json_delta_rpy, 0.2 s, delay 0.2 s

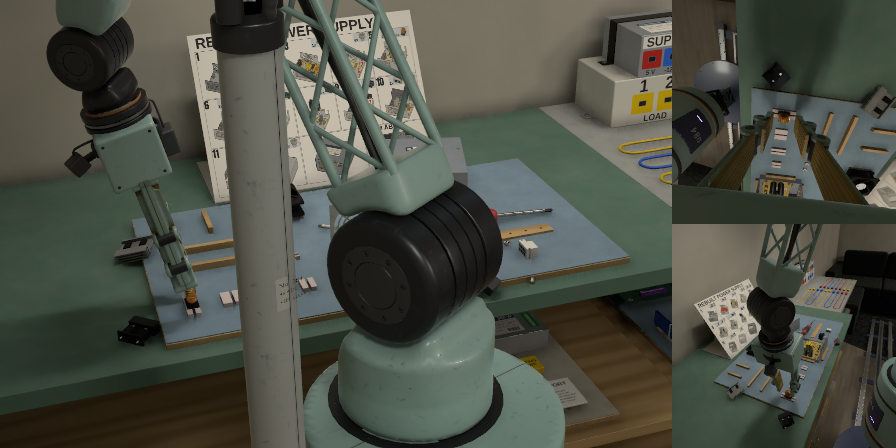R 483 63 85, -7 -21 -97, 95 -32 0, 42. Base. Camera -717 609 816, 73 -50 -46, -58 -82 -3

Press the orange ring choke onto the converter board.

{"arm": {"rotation": {"roll": 0.2, "pitch": -0.2, "yaw": 0.1}}}
